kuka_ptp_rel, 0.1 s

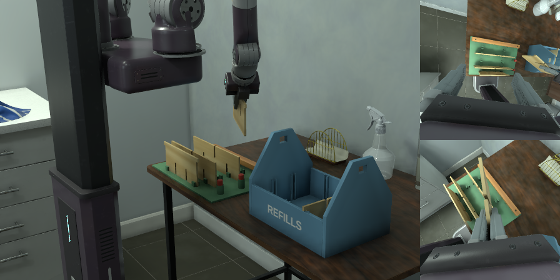R joints -3 5 82 91 119 38 3, 346 -54 284, 30 56 -77, 88 -48 0, 10. L joints 38 3 30 115 40 38 103, 351 305 447, 26 -30 -92, -13 -95 28, 94. Torso joints 920. Base. Camera -675 -1377 701, 54 79 -30, 82 -57 -3

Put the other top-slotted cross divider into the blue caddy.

R: PTP_REL {A1 4.29, A2 -2.60, A3 -1.27, A4 3.33, A5 -1.21, A6 -0.23, A7 0.74}
R: GRIP(0.0)
